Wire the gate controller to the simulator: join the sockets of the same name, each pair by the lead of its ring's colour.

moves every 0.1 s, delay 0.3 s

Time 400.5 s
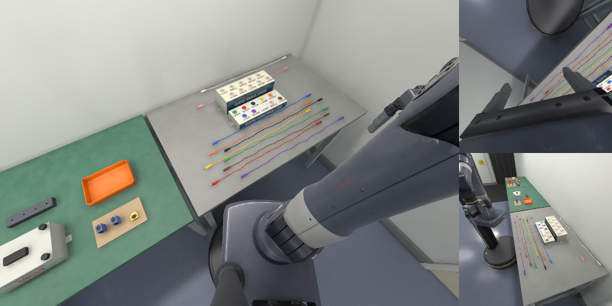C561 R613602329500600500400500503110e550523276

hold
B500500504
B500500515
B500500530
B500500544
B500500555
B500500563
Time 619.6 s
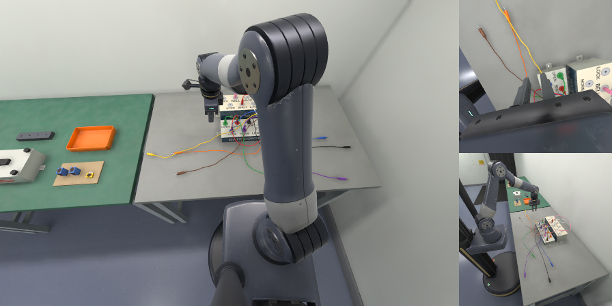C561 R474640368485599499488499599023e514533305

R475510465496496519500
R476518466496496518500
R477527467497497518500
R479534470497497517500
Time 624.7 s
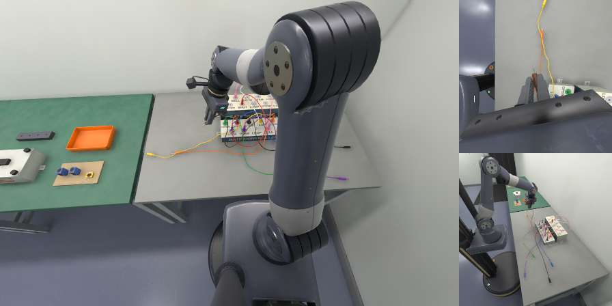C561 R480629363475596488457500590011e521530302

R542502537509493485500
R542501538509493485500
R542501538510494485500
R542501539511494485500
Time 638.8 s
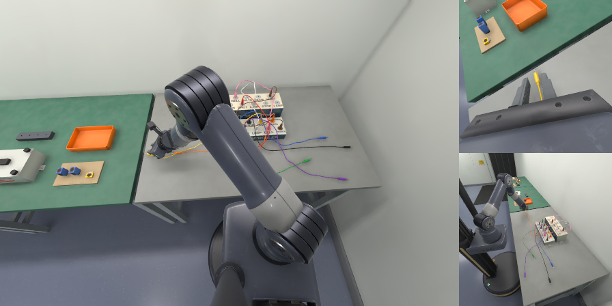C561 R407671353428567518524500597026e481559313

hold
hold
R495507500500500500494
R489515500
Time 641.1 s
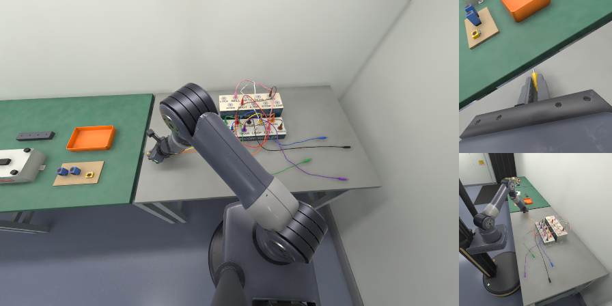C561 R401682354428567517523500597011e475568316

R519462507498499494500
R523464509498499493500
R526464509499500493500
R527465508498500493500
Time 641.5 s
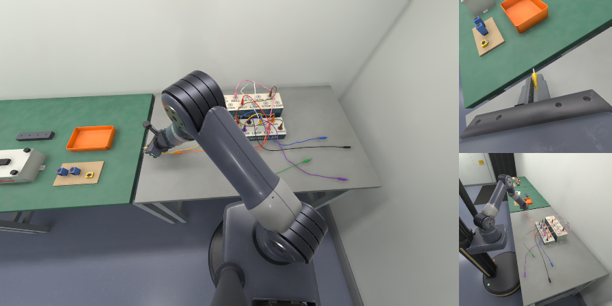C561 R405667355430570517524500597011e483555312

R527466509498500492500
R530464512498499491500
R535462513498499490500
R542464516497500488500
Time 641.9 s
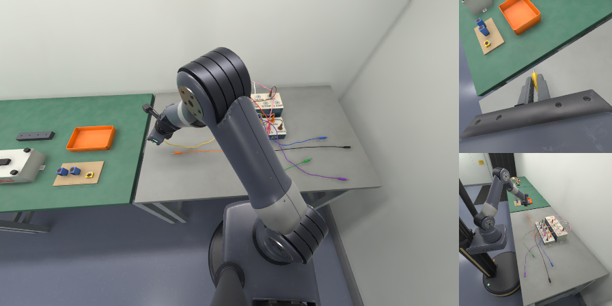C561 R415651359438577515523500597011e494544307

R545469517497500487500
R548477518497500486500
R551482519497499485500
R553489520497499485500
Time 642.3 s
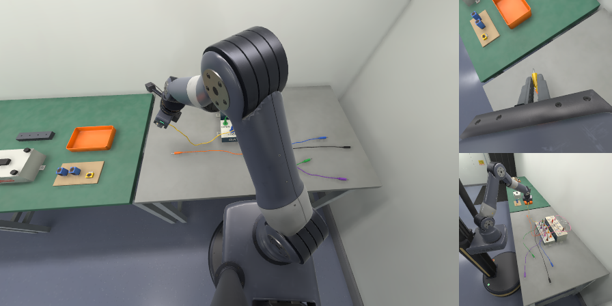C561 R431636366450586511523500597011e504536304

R555495521496499485500
R555500521496499484500
R555501521497499484500
R554501521497499485500
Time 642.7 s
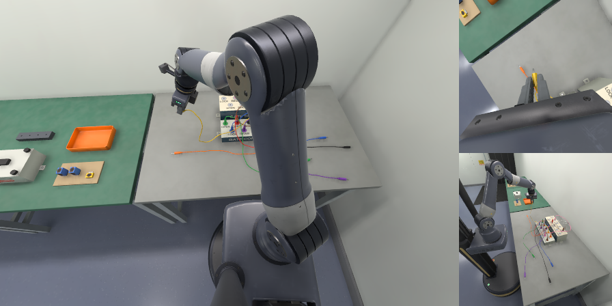C561 R453629375470595507522500598011e511535306

R554501520497499485500
R556501521496499484500
R555500521497499484500
R555500521497499484500
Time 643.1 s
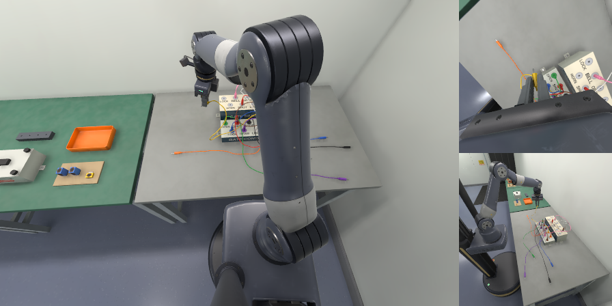C561 R477629385493600502521500598011e514538313

R555499520497499484500
R554500520497499485500
R554501521497499485500
R555502521497499484500
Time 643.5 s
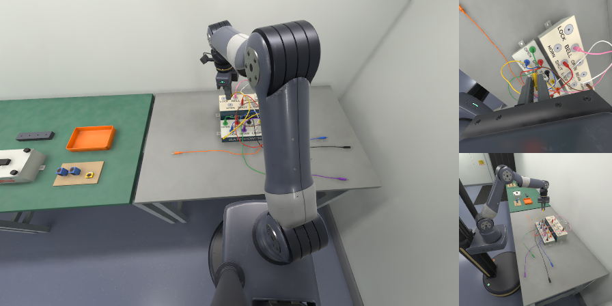C561 R501629394517599497520500598011e517543321

R554502521497499484500
R554503521497499484500
R554504521498499485500
R553506521498499485500
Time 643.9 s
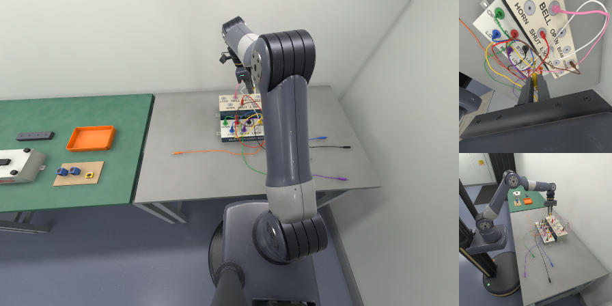C561 R525629404539592492519500598011e521551330

R549510519498499485500
R535523513498499489500
R521535508499499494500
R508536503
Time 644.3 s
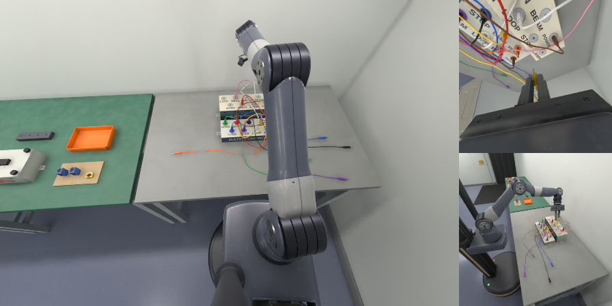C561 R546631412556582489518500598011e524560337

R502529500500500499500
R500519499
R500511500
R500506499
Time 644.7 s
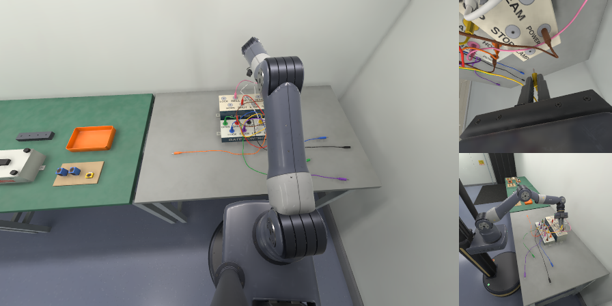C561 R556646416565575488517500598011e526572344

R500503499
hold
hold
hold
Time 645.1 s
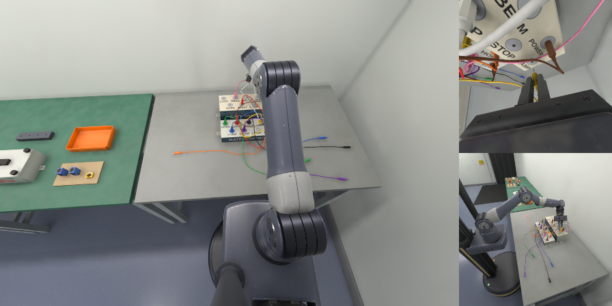C561 R556651416566575488518500598011e526574345

R500504499
R500508499
R500508500
R500506500
R500506499
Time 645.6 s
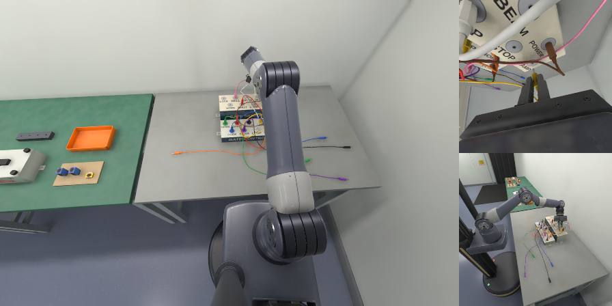C561 R556652416565575488518500598011e526575346

R500506499
hold
hold
hold
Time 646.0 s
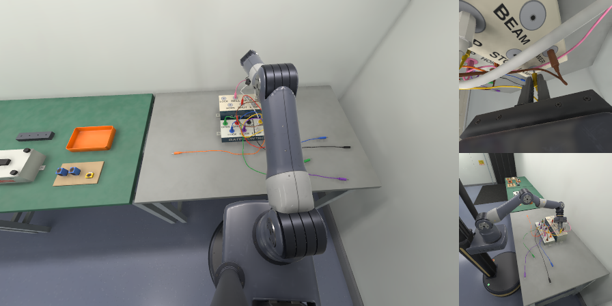C561 R556655417566574488518500598011e526576347

R500506499
R501511499
R500513499
R500514499
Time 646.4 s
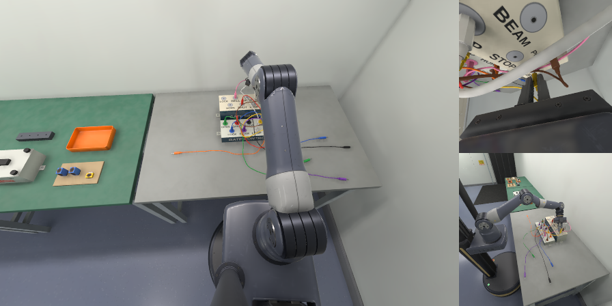C561 R556655417566574488518500598011e525577347

R500512499
R500510499
R500508499
R500504499
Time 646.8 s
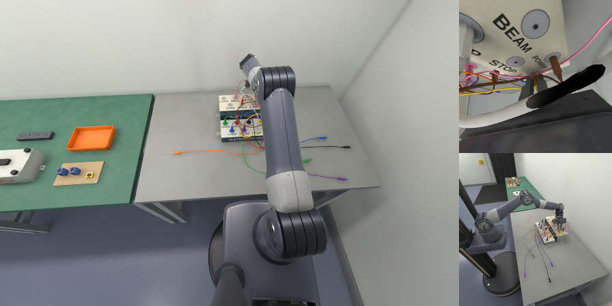C561 R556658417567573488518500598011e525579348

R500501499
R500499499
R500498499
hold
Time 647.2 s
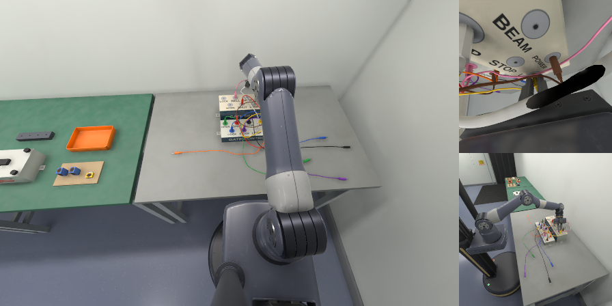C561 R556658417566574488518500598011e525578347

hold
R500498499501500501512
hold
R500499499500500500500
hold
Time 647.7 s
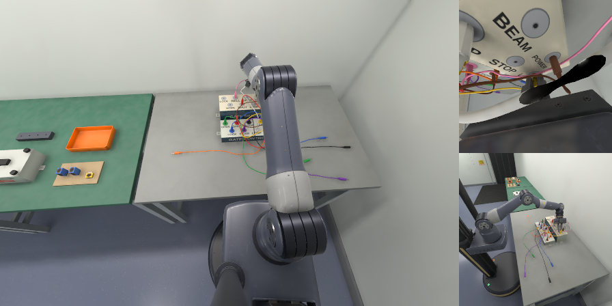C561 R556658417566575488518500598012e526577347

R499492499
R496479499
R489469498500500502500
R480466494501499505500
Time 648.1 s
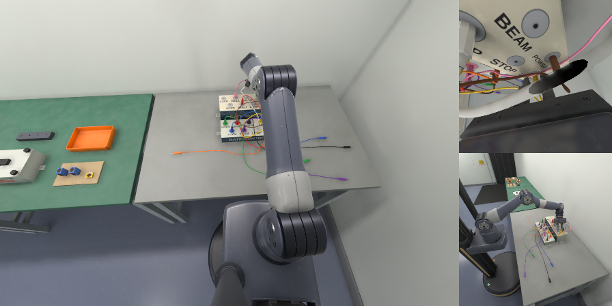C561 R556657417565575488517500598023e526577347

R471471488502498509500
R461481481502497514500
R456491476502497518500
R454495475503497519500
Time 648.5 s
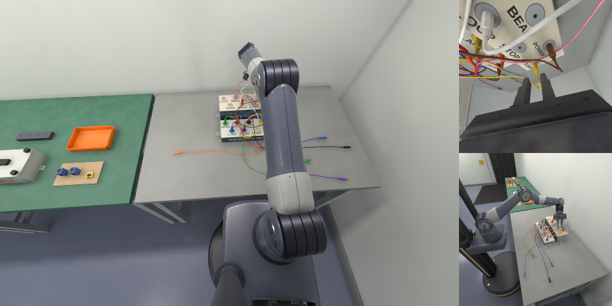C561 R549644415561578490516500599023e523566341

R454496475503497519500
R454498475502496519500
R454499475501496519500
R454500475501497519500
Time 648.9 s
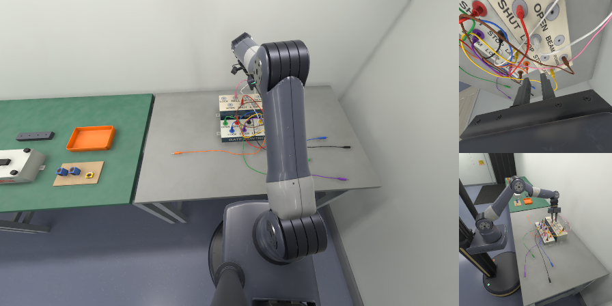C561 R532640407543590495512500599023e522554333

R453500475501497520500
R454500475501497520500
R454500474501496520500
R454500474500496519500
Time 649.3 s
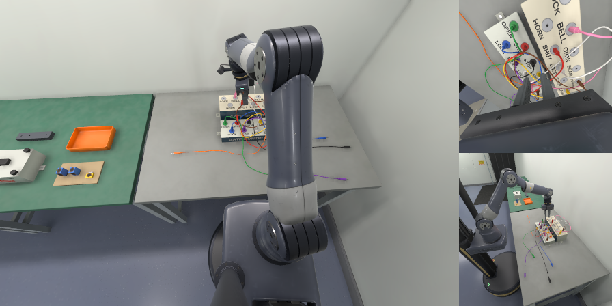C561 R511640396516599499507500600023e520544323

R454499475500496519500
R454499475500497519500
R454501474500497519500
R453505474500496520500
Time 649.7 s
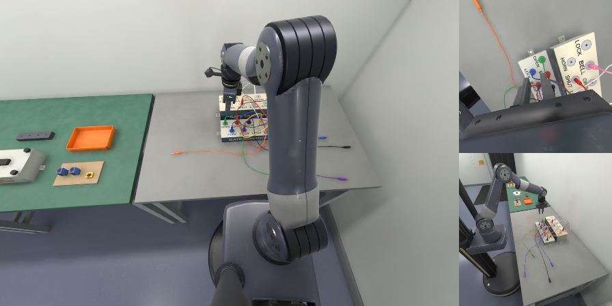C561 R488640384484599500501500600023e519537313

R454512475499496520500
R456519475499496519500
R459527477499497517500
R462534478499497516500
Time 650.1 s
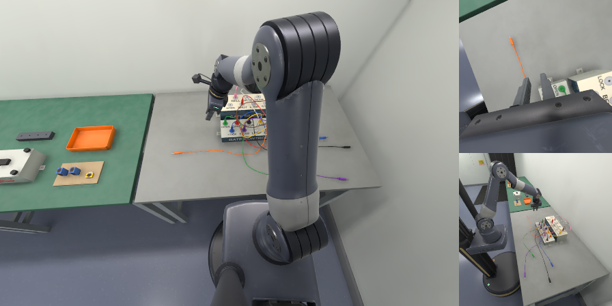C561 R470641374460592499497500600023e517536311

R466537480499497515503
R468539482499497514500
R474536486499498511500
R483532491499499507500
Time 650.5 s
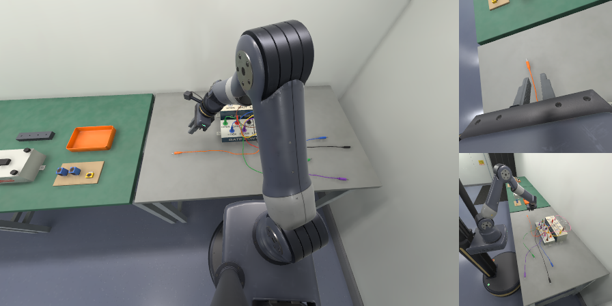C561 R450654363436577495492500600024e509544318

R490524494500499504500
R496515497
R499508499500500501500
R500504499
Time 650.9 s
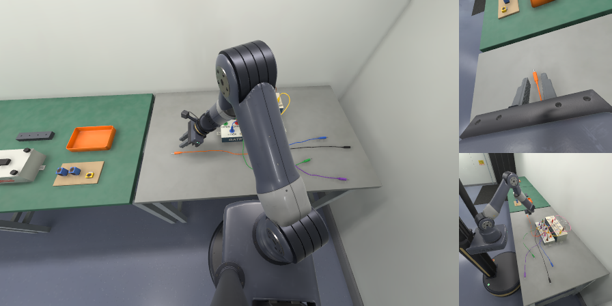C561 R440668358427568492489500599026e503553325

R500502499
hold
hold
hold
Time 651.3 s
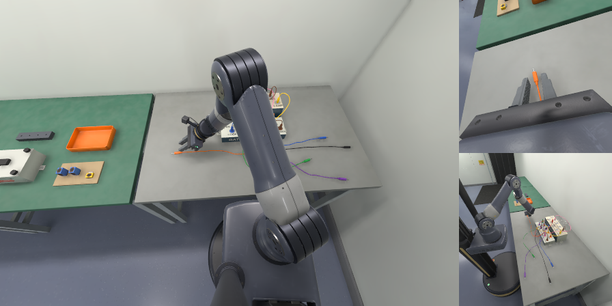C561 R439673357426567492489500599026e500558328

R495506497500500500494
R489514495
R487518495500499500500
R490517496
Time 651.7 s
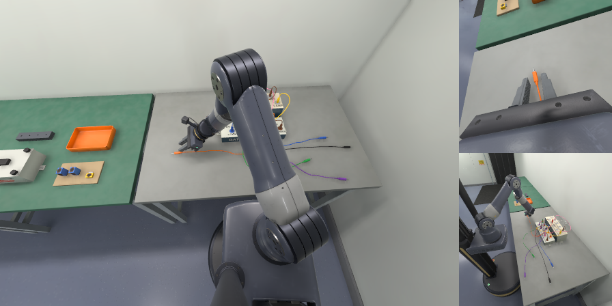C561 R438674357426567492489500599021e499559328

R494514498
R497511498
R499505499
hold
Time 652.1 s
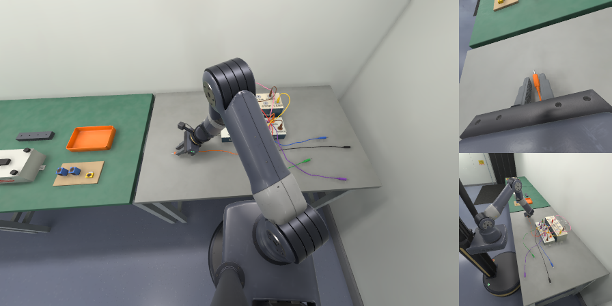C561 R433682355426567491488500599020e495565330

R500502499500500500480
hold
hold
hold
R500502502
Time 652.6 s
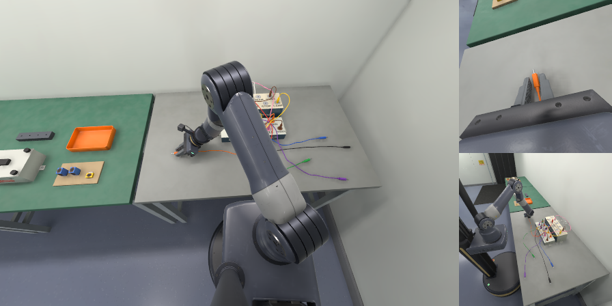C561 R433683355426567491488500599019e494566331

hold
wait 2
R500488502
R502475503501501498500
R509467507501500494500
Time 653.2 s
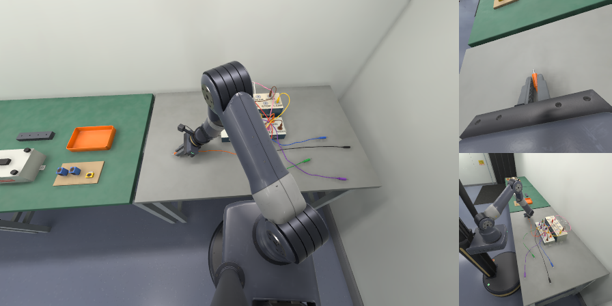C561 R433683355426566490488501599011e494566331

R517467513501500489500
R522474519502500485500
R525482521502500482500
R527486523502500481500
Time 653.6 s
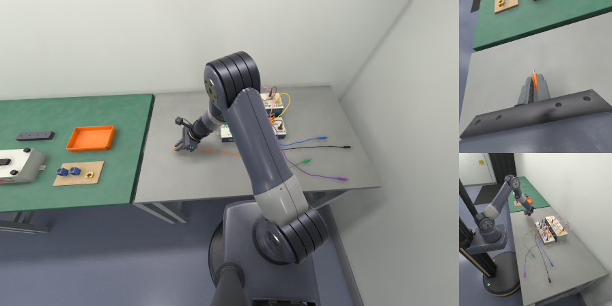C561 R435672357430571492488500599011e497558327

R528486523502500481500
R528486523503500481500
R528485523503501481500
R528485523502501481500
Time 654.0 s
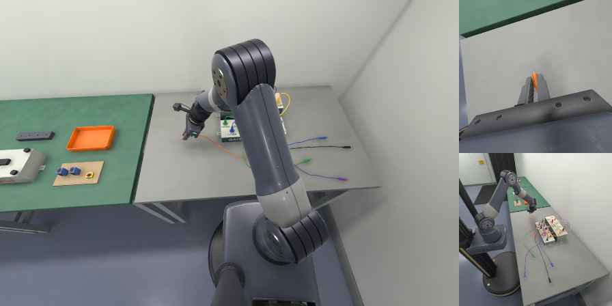C561 R447664368454589494488501599011e503549321

R528484523502500481500
R528484523503500481500
R528484522503500481500
R528484522502500481500
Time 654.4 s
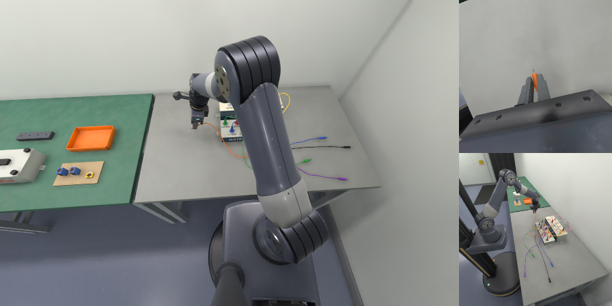C561 R459657379481598497489500599011e503549321

R528484522502500481500
R528483522502501481500
R527483522502501481500
R528482522502500481500
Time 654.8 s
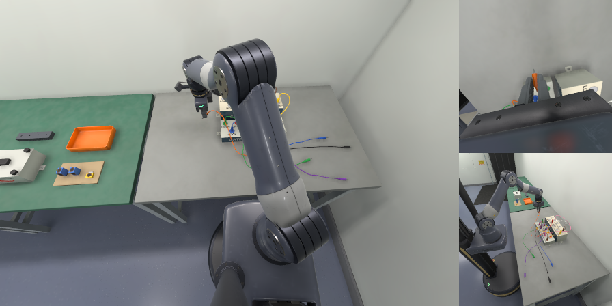C561 R469651388506600501489500599011e502550322

R528482522502500481500
R527482522502500482500
R527482522502500481500
R527482522502500481500
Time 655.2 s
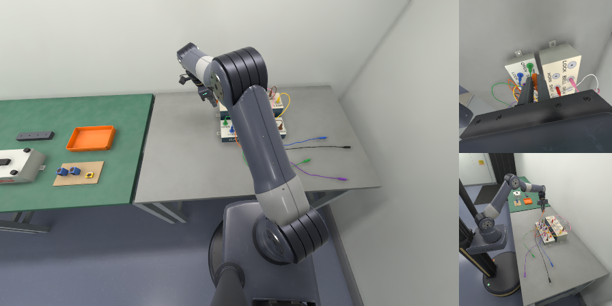C561 R481644398533594503489500599011e500556326

R525487521502500482500
R518507514502500487500
R511527508501500492500
R506532503
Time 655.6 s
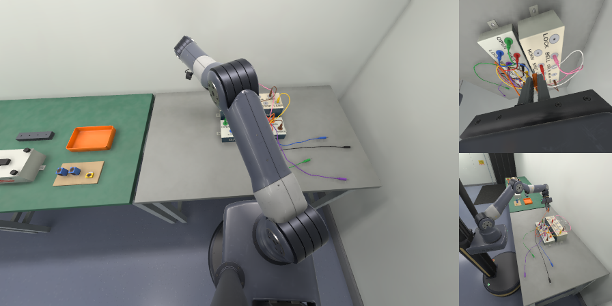C561 R494636410561579506490500599011e497568334

R503526501
R501517499
R500510499
R500505499
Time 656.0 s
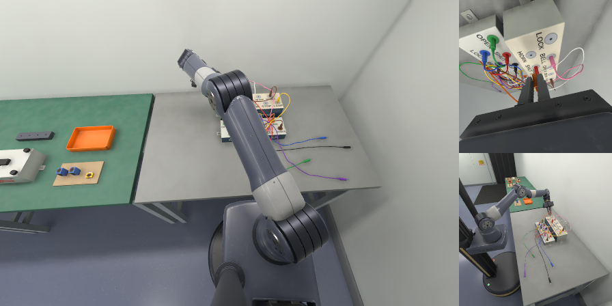C561 R497648412566575506490500599011e496576337

hold
hold
R501500499
hold
